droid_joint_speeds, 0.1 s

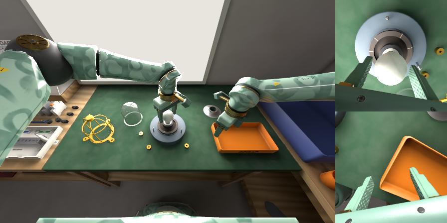R joints 119 49 -127 119 -112 77 4, 429 -240 102, 1 -1 -100, 65 -76 2, 68. L joints 110 6 -114 84 -99 82 -91, 495 -1 116, 0 0 -100, -64 77 0, 68. Torso joints 293. Base. Head 0 49. Camera 162 0 526, 66 0 -75, 0 -100 0

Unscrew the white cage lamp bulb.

[0.00, 0.00, 0.00, 0.00, 0.00, 0.00, 0.00, 0.38, 0.00, 0.00, 0.00, 0.03, -0.02, -0.01, 0.03, 0.38, 0.000, 0.000, 0.000, 0.00, 0.00, 0.00]
